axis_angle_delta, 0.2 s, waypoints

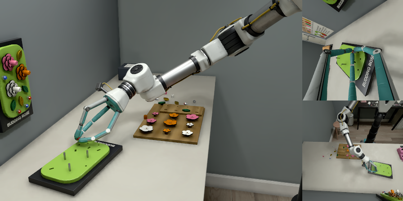R 678 -74 837, 47 73 -50, -27 -42 -87, 8, tips 0 -8 198, 10 4 199, -10 5 199. Base. Camera 243 655 1260, 25 -90 -35, -96 -27 -1

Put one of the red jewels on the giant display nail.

position: 0.2 -0.1 -0.8; gripper: 0.0; thumb: 0.0 0.1 -0.1; index: -0.8 -0.3 -0.3; middle: 0.9 -0.1 -0.3
base: 0.0 0.0 0.0
